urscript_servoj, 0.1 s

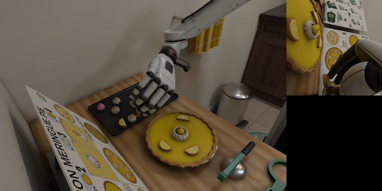R joints 54 43 84 -82 -69 30, 659 -470 954, 65 -31 -69, 58 79 19, 15, tips 19 46 177, 30 85 179, 6 81 178, -18 77 173, -40 80 155. Torso joints 517. Camera 991 -122 1370, -56 -57 -60, -68 73 -6
servoj([0.9460, 0.7500, 1.4575, -1.4305, -1.1988, 0.5175])
rq_move(226)
set_thumb([0.019, 0.046, 0.177])
set_index([0.030, 0.085, 0.179])
set_middle([0.006, 0.081, 0.178])
set_ring([-0.018, 0.077, 0.173])
set_little([-0.040, 0.080, 0.155])
set_torso([0.517])

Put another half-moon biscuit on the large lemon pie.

servoj([0.9641, 0.8405, 1.2928, -1.4907, -1.4944, 0.6520])
rq_move(254)
set_thumb([0.020, 0.050, 0.176])
set_index([0.029, 0.080, 0.177])
set_middle([0.006, 0.082, 0.178])
set_ring([-0.018, 0.078, 0.173])
